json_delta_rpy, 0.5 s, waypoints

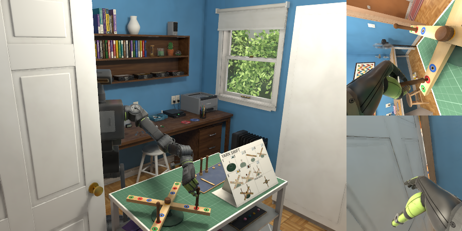R 392 -282 535, 70 51 -50, 69 -66 29, 96, tips 15 -12 123, 21 106 124, 4 106 125, -13 107 122, -28 104 102. L 711 438 162, 43 50 -75, -76 65 0, 3, tips 15 -33 124, 16 -57 125, 7 -45 63, -10 -43 56, -22 -42 51. Base. Camera 1803 33 886, -93 24 -27, 25 97 1

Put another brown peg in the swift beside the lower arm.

{"right": {"position": {"x": -0.3, "y": 0.6, "z": 0.1}, "rotation": {"roll": 0.0, "pitch": -0.1, "yaw": 0.0}}, "left": {"position": {"x": -1.0, "y": -1.0, "z": -5.9}, "rotation": {"roll": 0.0, "pitch": 0.0, "yaw": 0.3}, "grip": 0.00, "thumb": {"thumb_x": 0.8, "thumb_y": -9.7, "thumb_z": -2.6}, "index": {"index_x": 2.2, "index_y": 10.5, "index_z": -3.8}, "middle": {"middle_x": 0.0, "middle_y": 0.5, "middle_z": 0.3}, "ring": {"ring_x": -0.3, "ring_y": 0.7, "ring_z": 0.3}, "little": {"little_x": 0.4, "little_y": -0.1, "little_z": 0.0}}}
